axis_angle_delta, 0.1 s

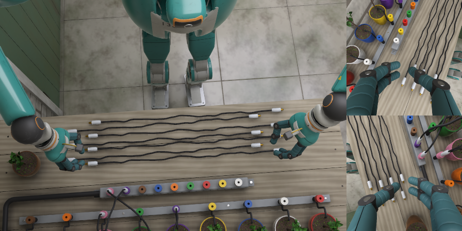R 512 -335 150, 14 28 -95, 96 -26 7, 16, tips 0 -18 146, 12 16 147, -12 16 146. L 527 237 167, 20 -41 -89, -94 -34 -6, 16, tips 0 17 146, 12 -16 146, -12 -16 147. Base. Camera 707 -79 1221, -27 2 -96, 8 100 0

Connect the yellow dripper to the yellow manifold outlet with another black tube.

right position: 0.2 -0.9 -3.1; rotation: -0.79 0.27 0.55 11.8; gripper: 1.6; thumb: 0.0 0.0 0.0; index: 0.0 0.0 0.0; middle: 0.0 0.0 0.0
left position: -0.7 4.2 -2.4; rotation: 0.81 0.24 -0.53 15.1; thumb: 0.0 0.1 0.0; index: 0.0 0.0 0.0; middle: 0.0 0.0 0.0
